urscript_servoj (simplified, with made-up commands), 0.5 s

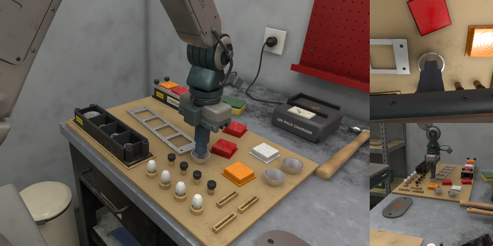R joints -2 27 8 112 -6 41 11, 520 64 48, 0 0 -100, 3 -100 0, 0. Torso joints 541. Base. Camera 109 -321 415, 60 65 -48, 75 -66 5
servoj([-0.0320, 0.4751, 0.1318, 1.9604, -0.0969, 0.7077, 0.1953])
rq_move(255)
set_torso([0.541])
set_base([0.000, 0.000, 0.0000])

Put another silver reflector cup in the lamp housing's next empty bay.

servoj([-0.0367, 0.4960, 0.1283, 1.9642, -0.1010, 0.6827, 0.2001])
rq_move(223)
